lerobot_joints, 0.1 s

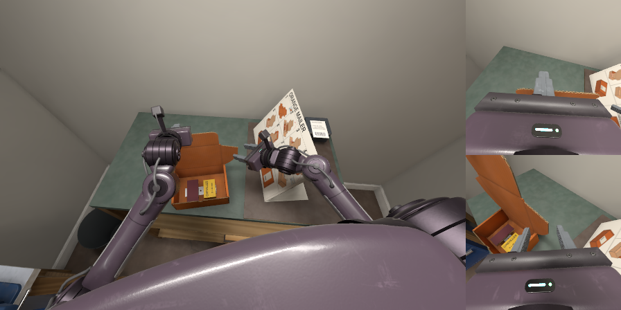R joints -16 28 -1 115 -37 -25 30, 498 -165 207, 70 46 -55, 55 -84 0, 55. L joints 13 15 -43 114 33 -60 6, 578 45 322, 86 -13 -50, -15 -99 0, 0. Torso joints 943. Base. Head -16 56. Camera 123 -22 781, 53 -15 -83, -27 -96 0
{"right_j1.pos": -15.9, "right_j2.pos": 27.9, "right_j3.pos": -1.2, "right_j4.pos": 115.5, "right_j5.pos": -37.0, "right_j6.pos": -25.5, "right_j7.pos": 29.9, "right_grip.pos": 50, "left_j1.pos": 13.3, "left_j2.pos": 15.3, "left_j3.pos": -42.9, "left_j4.pos": 113.8, "left_j5.pos": 32.6, "left_j6.pos": -60.2, "left_j7.pos": 5.7, "left_grip.pos": 0, "t1.pos": 942.6, "forward.pos": 0.0, "left.pos": 0.0, "turn_left.pos": 0.0, "pan.pos": -16.0, "tilt.pos": 56.1}

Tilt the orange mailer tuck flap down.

{"right_j1.pos": -16.1, "right_j2.pos": 27.7, "right_j3.pos": -1.3, "right_j4.pos": 115.6, "right_j5.pos": -36.6, "right_j6.pos": -25.6, "right_j7.pos": 29.6, "right_grip.pos": 50, "left_j1.pos": 10.9, "left_j2.pos": 15.7, "left_j3.pos": -43.0, "left_j4.pos": 112.1, "left_j5.pos": 32.0, "left_j6.pos": -54.9, "left_j7.pos": 6.9, "left_grip.pos": 0, "t1.pos": 942.6, "forward.pos": 0.0, "left.pos": 0.2, "turn_left.pos": 0.0, "pan.pos": -15.9, "tilt.pos": 56.1}
